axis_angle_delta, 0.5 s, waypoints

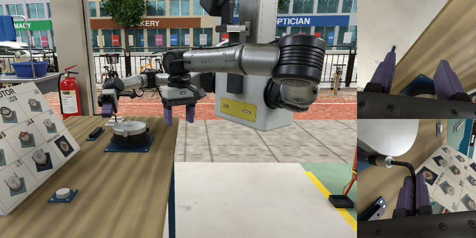R 557 -269 118, 47 73 -50, 27 42 87, 4. L 453 121 169, 0 0 -100, 99 -15 0, 60. Base. Camera 886 799 399, -52 -81 -27, -84 54 -1

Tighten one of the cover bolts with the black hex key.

right position: -0.5 -0.5 -0.2; rotation: 0.00 0.00 -1.00 11.7; gripper: 0.0
left position: 0.0 -0.1 0.0; rotation: -0.85 0.51 0.06 0.3
base: 0.0 0.0 0.0
